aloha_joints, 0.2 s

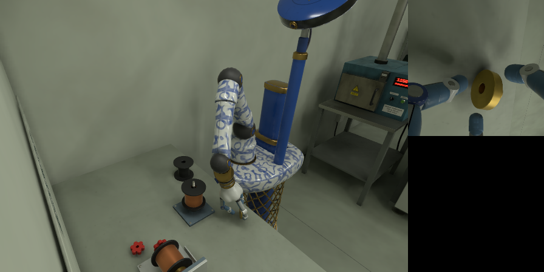R joints -13 26 22 119 11 44 -118, 330 253 37, -26 18 -95, -76 57 32, 54, tips 0 -19 146, 37 21 147, -38 22 147. Torso joints 523. Base. Camera 888 740 796, -53 -69 -49, -80 61 2
[-0.229, 0.456, 0.382, 2.076, 0.198, 0.772, -2.068, 0.38, 0.000, -0.019, 0.146, 0.037, 0.021, 0.147, -0.038, 0.022, 0.147, 0.523, 0.000, 0.000, 0.000]

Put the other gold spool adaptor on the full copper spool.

[-0.233, 0.485, 0.378, 2.082, 0.193, 0.738, -2.066, 0.38, 0.000, -0.019, 0.146, 0.037, 0.022, 0.146, -0.038, 0.022, 0.147, 0.523, 0.000, 0.000, 0.000]
